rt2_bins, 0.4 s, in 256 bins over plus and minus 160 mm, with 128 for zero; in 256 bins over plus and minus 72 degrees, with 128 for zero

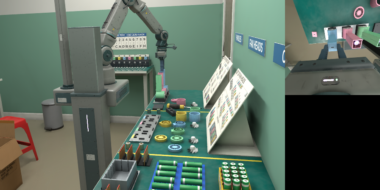R 434 -302 994, 0 0 -100, -100 1 0, 30. Base. Camera -1434 -548 1285, 95 20 -24, 20 -98 -4

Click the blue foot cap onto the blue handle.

0 128 128 125 128 128 128 255 128 128 128
